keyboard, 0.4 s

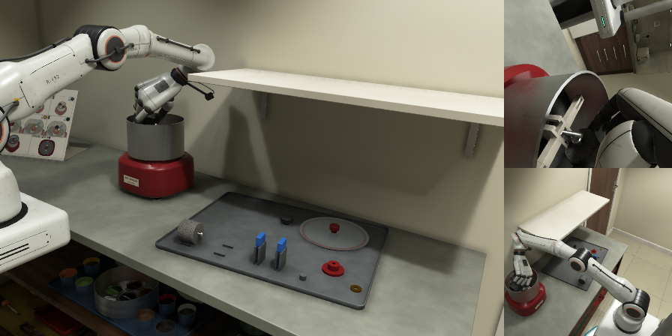R -346 336 1398, -42 77 47, -64 12 -76, 34, tips 22 30 177, 22 106 178, 9 64 89, -14 61 80, -31 59 72. Base. Camera 1355, 2 32 95, 100 -5 0

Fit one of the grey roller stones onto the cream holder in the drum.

> f9 e1 x14 thumb -1 -5 1 index 0 4 1
